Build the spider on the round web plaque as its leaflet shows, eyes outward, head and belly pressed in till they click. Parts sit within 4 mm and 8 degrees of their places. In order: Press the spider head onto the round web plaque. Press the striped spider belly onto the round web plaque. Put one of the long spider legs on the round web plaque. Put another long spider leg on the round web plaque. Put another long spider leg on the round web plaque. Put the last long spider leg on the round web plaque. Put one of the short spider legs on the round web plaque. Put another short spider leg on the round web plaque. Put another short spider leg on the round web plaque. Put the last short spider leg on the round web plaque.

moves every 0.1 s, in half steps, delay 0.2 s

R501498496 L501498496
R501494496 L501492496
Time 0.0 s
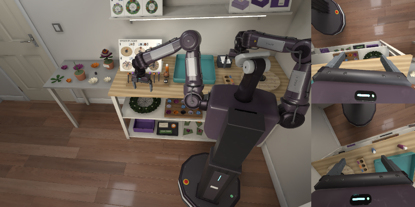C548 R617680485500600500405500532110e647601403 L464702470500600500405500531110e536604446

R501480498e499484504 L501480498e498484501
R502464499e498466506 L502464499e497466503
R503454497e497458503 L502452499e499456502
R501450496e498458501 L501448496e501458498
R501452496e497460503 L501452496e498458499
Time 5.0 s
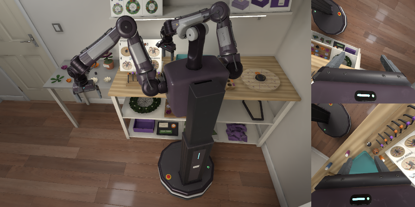C548 R510684529501600509441493580054e577592488 L388681430500600500402500479110e462583447

R498552516510586511500
R498552516509586513500
R498550516509586515500
R498550516510588515500
R496550515510588515500
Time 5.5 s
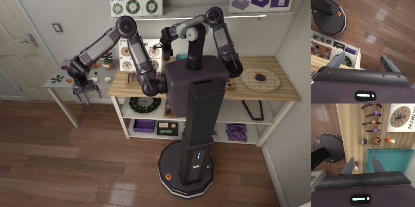C548 R508698534502599517521483596054e575603499 L388681430500600500402500479110e462583447

R496552515510586517500
R495554517509584519500e485548525
R497556518509584521500
R495560519511586521500
R495566519511586521500
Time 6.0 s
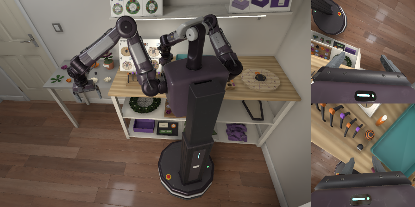C548 R507714540502597524587487547054e572617507 L388682430500600500402500479110e462583447

R495574519509580521500
R495582517506552516500
R496584514504522507500
R500564508
R502538501e486520498
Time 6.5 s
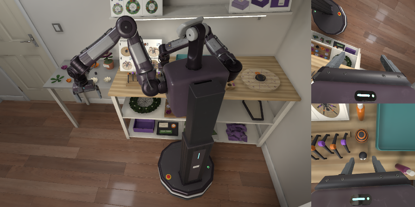C548 R505735545503596529600499491054e568634512 L388681430500600500402500479110e462583446

R502516499
hold
R502500499
hold
hold
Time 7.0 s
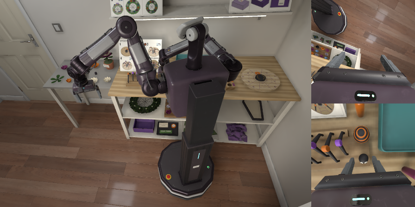C548 R505741545503596529600500491054e566637512 L388681430500600500402500479110e462583446

hold
R505496497
R505494495
hold
R502498499
hold
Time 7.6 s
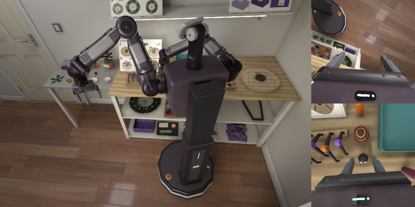C548 R505740545503596529600500491054e566637512 L388681430500600500402500479110e462583446

hold
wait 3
R502510499
R502524501
R502538501
R502546499
